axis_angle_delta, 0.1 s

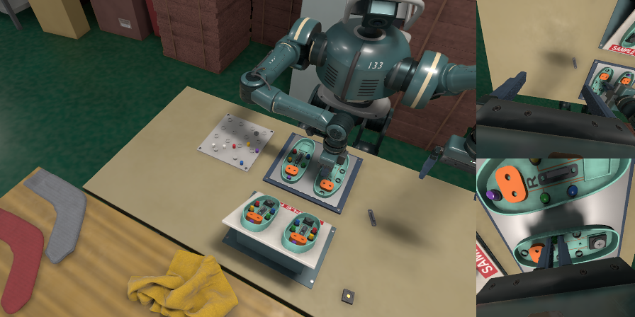R 394 54 38, -1 0 -100, -100 -3 1, 10. L 471 342 271, -1 -1 -100, 0 -100 1, 110. Base. Camera 1094 148 897, -54 -33 -77, -52 86 -1

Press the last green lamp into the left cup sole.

right position: 0.0 0.0 -0.7; gripper: 0.0
left position: 0.0 0.0 0.0
base: 0.0 0.0 0.0
